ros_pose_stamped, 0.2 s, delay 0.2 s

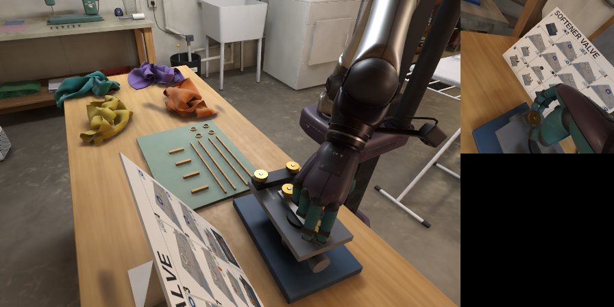R 518 395 125, 3 2 -100, 90 44 4, 32, tips 14 23 125, 24 70 126, 6 70 125, -10 40 64, -22 40 56. Base. Camera 793 585 492, -38 -71 -59, -89 46 1
pose: {position: {x: 0.5177, y: 0.3948, z: 0.1254}, orientation: {x: 0.528, y: 0.849, z: 0.016, w: 0.010}}
gripper: {position: 0.0322}
thumb: {thumb_x: 0.0144, thumb_y: 0.0230, thumb_z: 0.1246}
index: {index_x: 0.0240, index_y: 0.0700, index_z: 0.1259}
middle: {middle_x: 0.0057, middle_y: 0.0703, middle_z: 0.1253}
ring: {ring_x: -0.0102, ring_y: 0.0403, ring_z: 0.0639}
little: {little_x: -0.0220, little_y: 0.0399, little_z: 0.0565}
base: {forward: 0.0000, left: 0.0000, turn_left: 0.000}

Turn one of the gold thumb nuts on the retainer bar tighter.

pose: {position: {x: 0.5176, y: 0.3926, z: 0.1358}, orientation: {x: 0.524, y: 0.852, z: 0.016, w: 0.009}}
gripper: {position: 0.0323}
thumb: {thumb_x: 0.0146, thumb_y: 0.0232, thumb_z: 0.1247}
index: {index_x: 0.0240, index_y: 0.0698, index_z: 0.1260}
middle: {middle_x: 0.0067, middle_y: 0.0703, middle_z: 0.1253}
ring: {ring_x: -0.0103, ring_y: 0.0401, ring_z: 0.0658}
little: {little_x: -0.0212, little_y: 0.0398, little_z: 0.0589}
base: {forward: 0.0000, left: -0.0001, turn_left: 0.000}
